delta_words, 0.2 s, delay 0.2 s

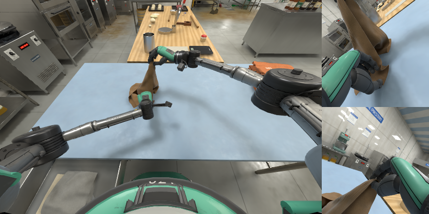R -52 317 544, -70 68 21, -59 -72 36, 0, tips 16 44 122, 21 56 125, 4 55 124, -12 52 122, -28 54 110. L -74 512 425, -6 94 33, 18 34 -92, 24, tips 15 -27 124, 21 -66 125, 4 -66 125, -12 -67 122, -27 -69 110. Base. Head 0 48. Camera 1333, 0 80 61, 100 0 0

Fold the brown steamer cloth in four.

R right 3 down 1 near 1t501509496i499492497m500499499r500500500l500500500 L left 1 down 2 open 1t500501500i499500500m500500500r500500500l500499500 B500500500
